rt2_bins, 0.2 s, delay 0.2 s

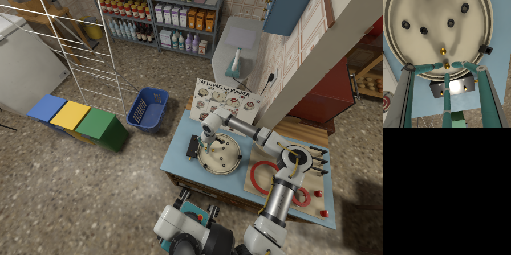R 465 114 868, -2 -1 -100, -86 52 1, 27, tips 0 -20 199, 18 10 200, -17 10 199. Base. Camera 109 27 1798, 42 23 -88, 47 -88 0

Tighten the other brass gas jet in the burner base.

0 129 125 129 130 127 202 215 128 128 128 128 128 128 128 128 128 128 128 128
